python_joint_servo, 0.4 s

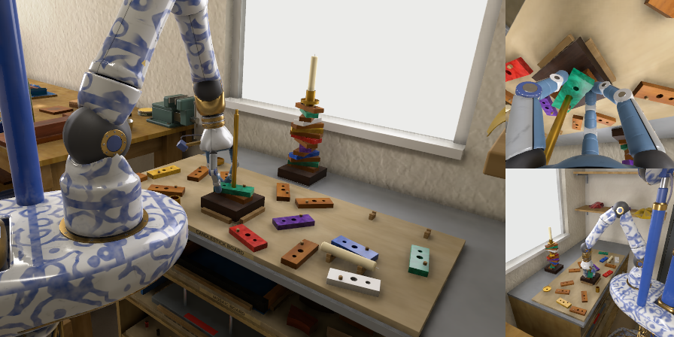R joints -19 23 17 126 -32 36 14, 390 169 83, 12 -15 -98, 67 74 -3, 27, tips 0 -45 149, 8 6 148, -7 6 147. Torso joints 576. Base. Camera -49 -721 499, 48 80 -36, 87 -49 5
arm.servo_j([-0.338, 0.406, 0.303, 2.191, -0.556, 0.623, 0.245])
arm.gripper.move(0.027)
arm.move_thumb(0.000, -0.045, 0.149)
arm.move_index(0.008, 0.006, 0.148)
arm.move_middle(-0.007, 0.006, 0.147)
torso.move(0.576)
base.move(0.000, 0.000, 0.000)

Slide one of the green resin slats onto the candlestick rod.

arm.servo_j([-0.341, 0.395, 0.308, 2.193, -0.552, 0.630, 0.243])
arm.gripper.move(0.038)
arm.move_thumb(0.000, -0.051, 0.148)
arm.move_index(0.015, 0.009, 0.146)
arm.move_middle(-0.015, 0.008, 0.146)
